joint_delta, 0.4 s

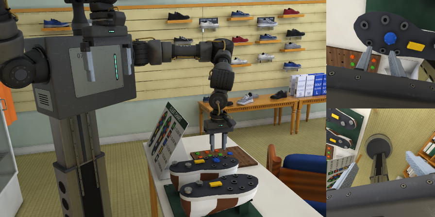R joints 161 14 -129 125 -36 47 -160, 367 -126 1355, 0 0 -100, 0 -100 0, 110. L joints 90 47 -114 114 -68 -9 116, 445 323 986, 0 0 -100, -63 -77 0, 39. Torso joints 890. Base. Camera 908 -529 1442, -64 72 -28, 76 65 -5

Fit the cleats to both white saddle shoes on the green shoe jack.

R499501498501500498499500 L505666466479531500316500 B500500500
